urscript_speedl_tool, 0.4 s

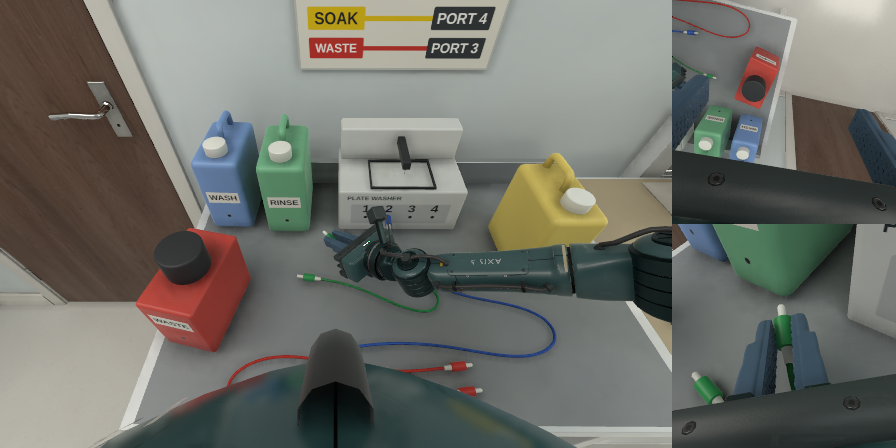R -4 524 430, -63 41 67, 72 -2 69, 13. L -286 -36 98, 0 100 0, -100 0 0, 110. Base. Head 0 48. Camera 580, 0 74 67, 100 0 0

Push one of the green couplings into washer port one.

speedl(in_tool([-0.005, 0.065, -0.034, -0.66, -0.09, 0.34]), a=5) # right
rq_move(255) # right
speedl(in_tool([0.000, 0.000, 0.000, 0.00, 0.00, 0.00]), a=5) # left
rq_move(0) # left
set_base([0.000, 0.000, 0.000])
set_head([0.00, 0.00])
